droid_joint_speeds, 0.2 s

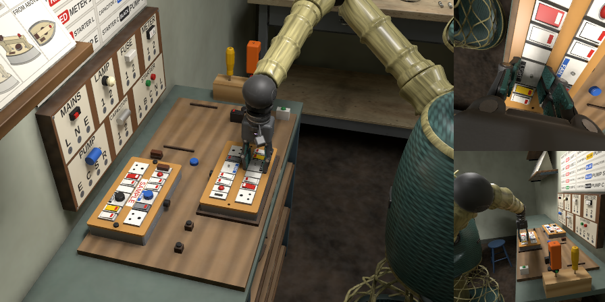R joints 125 35 65 124 -68 -73 -12, 566 -48 78, 0 0 -100, 100 2 0, 43. Torso joints 469. Camera 329 1011 965, 23 -75 -62, -96 -29 -1

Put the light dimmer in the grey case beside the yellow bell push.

[0.01, 0.01, 0.01, 0.00, 0.01, 0.00, -0.01, 0.48, 0.000]
